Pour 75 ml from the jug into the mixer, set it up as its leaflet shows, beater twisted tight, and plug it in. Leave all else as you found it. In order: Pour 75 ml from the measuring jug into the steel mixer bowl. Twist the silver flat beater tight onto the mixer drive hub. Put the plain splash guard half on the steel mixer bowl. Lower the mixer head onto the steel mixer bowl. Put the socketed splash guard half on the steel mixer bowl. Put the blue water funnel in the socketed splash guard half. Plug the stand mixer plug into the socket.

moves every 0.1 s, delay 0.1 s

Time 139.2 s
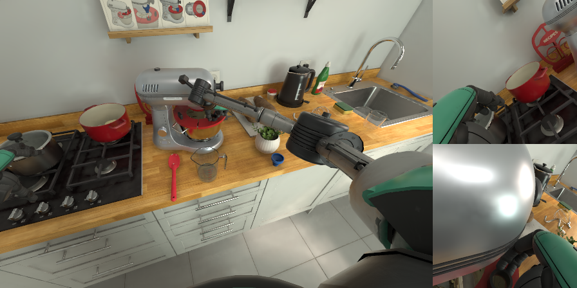C544 R500605399487596525570491571026t514525624i523566625m506566625r490543556l478542551e557561317 L390589312489591540524542413096t515512623i521394624m504394625r487393622l472396602e399582190 E479543

hold
hold
R500500500501500501500
R500501500
R500501500500500501500
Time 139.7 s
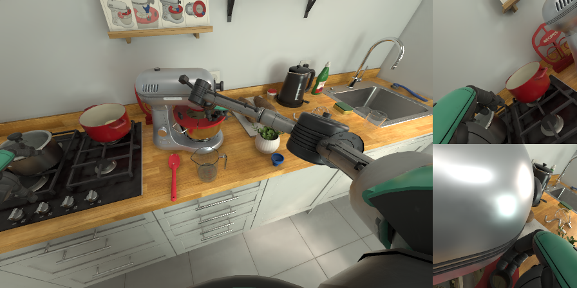C544 R500605399486596525570492571026t514525624i523566625m506566625r490543556l478542551e558562317 L390589312489591541524542413096t515512623i521394624m504394625r487393622l472396602e399582190 E479543

hold
hold
hold
hold
hold
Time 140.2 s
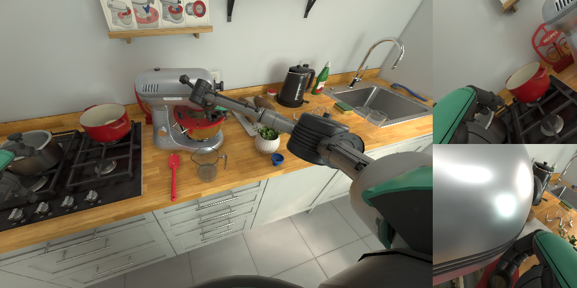C544 R500605399486596525570492571026t514525624i523566625m506566625r490543556l478542551e558562317 L390589312489591541524542413096t515512623i521394624m504394625r487393622l472396602e399582190 E479543

hold
hold
hold
hold
hold
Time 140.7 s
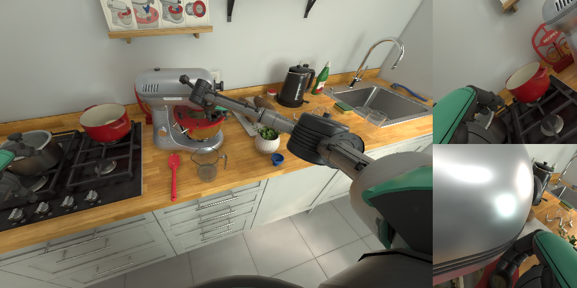C544 R500605399486596525570492571026t514525624i523566625m506566625r490543556l478542551e558562317 L390589312489591541524542413096t515512623i521394624m504394625r487393622l472396602e399582190 E479543

hold
hold
hold
hold
hold
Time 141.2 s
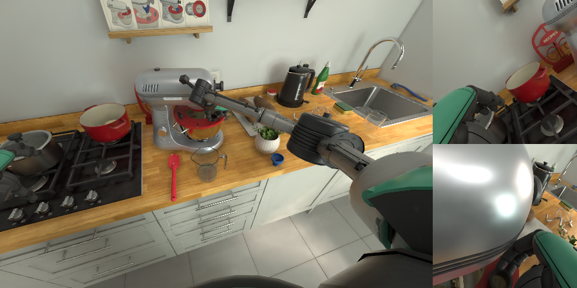C544 R500605399486596525570492571026t514525624i523566625m506566625r490543556l478542551e557562317 L390589312489591541524542413096t515512623i521394624m504394625r487393622l472396602e399582190 E479543

hold
R500500500500499500500
R500500501500498500500
R499501501t501519495i499489497m500492497
Rt500507499i500496499m500497499
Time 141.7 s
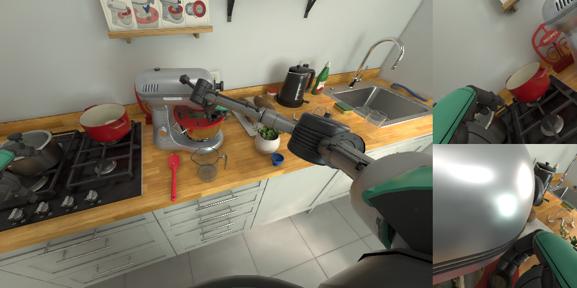C544 R500605399485596524569493572026t514525624i523566625m506566625r490543556l478542551e558562317 L390589312489591541524542413096t515512623i521394624m504394625r487393622l472396602e399582190 E479543

R500500500t500499500i500501500m500501500
R500500500t500498500m500501500
Rt500498500i499501500m500502500
Rt500498500i499502500m500502500
Rt500494500i500506500m500507500r500499501l500499501
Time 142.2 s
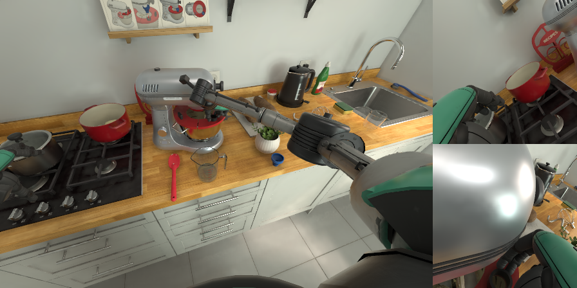C544 R500605399485596524569493572031t514523624i523569625m506569625r490543556l478542551e558562317 L390589312489591541524542413096t515512623i521394624m504394625r487393622l472396602e399582190 E479543

Rt500491500i501510500m500509500r500500503
Rt501490500i501507500r500498506l501498505
Rt501492500r500499504l501499503
Rt501494501r500497504l501499506
Rm501500500r500498504
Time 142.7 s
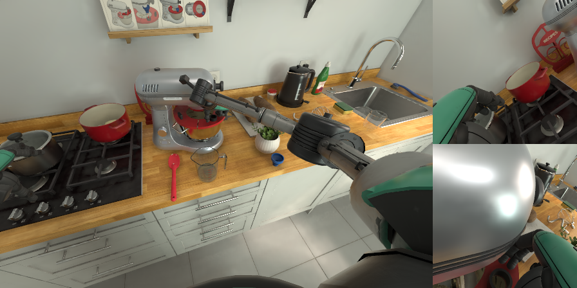C544 R500605399485596524569493572049t516514624i523577625m506578625r490541562l479540555e558562317 L390589312489591541524542413096t515512623i521394624m504394625r487393622l472396602e399582190 E479543

Rt500497501l500499504
Rt499498500r500500502l500500502
Rt499499500r500501501
Rr500501501
Rt499500500
